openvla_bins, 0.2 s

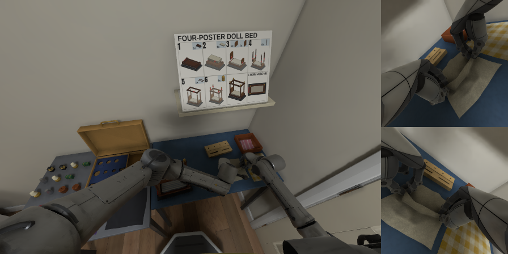R 341 252 827, -5 72 69, -27 -67 69, 0, tips 18 48 132, 26 60 135, 6 56 133, -11 47 60. L 213 279 810, 5 71 70, -13 70 -70, 0, tips 19 -49 129, 25 -63 133, 6 -60 132, -11 -44 63. Base. Head -4 45. Camera 785, 0 -71 -71

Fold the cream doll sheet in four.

128 128 128 128 128 128 0 128 128 128 128 128 128 128 128 128 128 128 128 128 129 127 128 128 128 0 128 127 128 128 129 128 128 129 128 128 128 127 128 128 128 128 128
